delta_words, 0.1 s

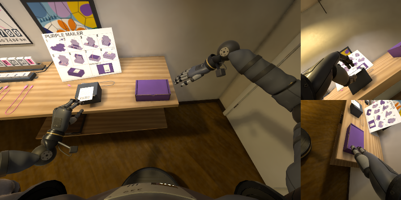R 236 436 434, 20 98 -1, -92 20 33, 29, tips 55 104 74, 27 143 96, 5 153 102, -18 145 98, -40 123 85. L -343 458 312, 13 50 86, -8 87 -49, 26, tips 15 -26 124, 23 -67 126, 6 -67 126, -10 -40 66, -22 -39 60. Base. Head 0 52. Camera 1360, 0 79 62, 100 0 0

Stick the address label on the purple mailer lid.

R right 4 up 15 away 25 tipnear 3 ccw 6 tipright 6 open 1t500500500m500501500l500499499 L left 2 down 10 away 11 tipaway 6 ccw 3 tipright 1 open 1t500500500i500500500m500500500r500500500l500500500 B500500500 E499500
